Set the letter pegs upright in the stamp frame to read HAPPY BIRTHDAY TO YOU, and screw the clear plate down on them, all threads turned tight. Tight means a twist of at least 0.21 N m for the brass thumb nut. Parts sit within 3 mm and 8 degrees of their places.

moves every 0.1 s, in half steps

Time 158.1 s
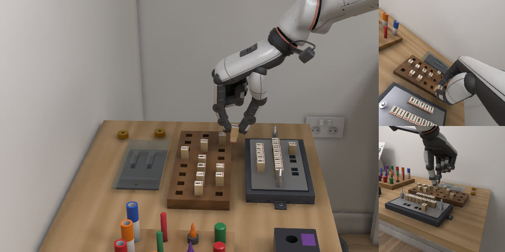C526 R525633521493600501401493510002t522550676i523582678m509563590r486560580l469559572e625538450

R603500496
R602500494
R597502495
R590504497
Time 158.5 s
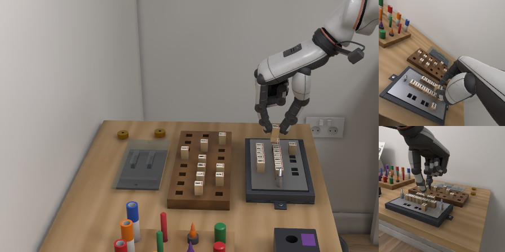C526 R544633521492600501401492510002t522550676i523582678m509563589r486561579l469559572e634538439

R571510497
R543524497
R518534499
R504534500
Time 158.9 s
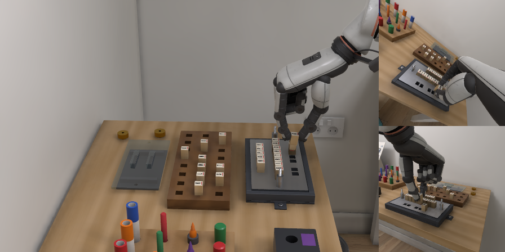C526 R554638520493600501401493510002t522550676i523582678m509563589r486561579l469559572e635538436

R500524500
R500512500
hold
hold
hold
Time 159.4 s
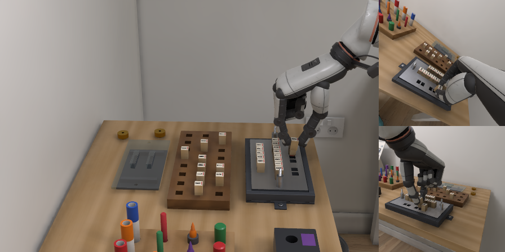C526 R555641520494600501401494510002t522550676i523582678m509563589r486561579l469559572e635538438

R500502500500500496500
R498506501499500491500
R497510502498500492500
R497510499
